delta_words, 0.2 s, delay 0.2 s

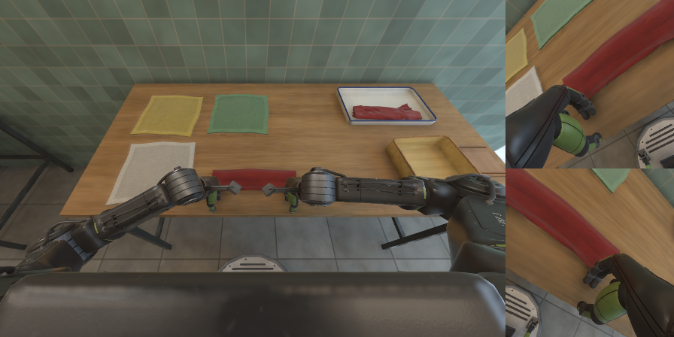R 123 564 228, 0 97 -25, 0 25 97, 30, tips 15 24 125, 23 69 125, 6 70 126, -10 40 66, -21 39 60. L -123 563 229, 2 97 -25, -1 -25 -97, 30, tips 15 -24 124, 23 -70 126, 7 -70 125, -10 -40 66, -21 -40 59. Base. Head 0 57. Camera 586, 0 84 54, 100 0 0

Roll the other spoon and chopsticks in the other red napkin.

R left 3 up 13 away 3 tipaway 1 tipleft 1 open 36t500479500i500521500m500521500r500500500l500500499 L right 2 up 13 away 3 tipaway 1 tipright 1 open 36t500521500i500479500m500479500r500501499l499500500 B500500500
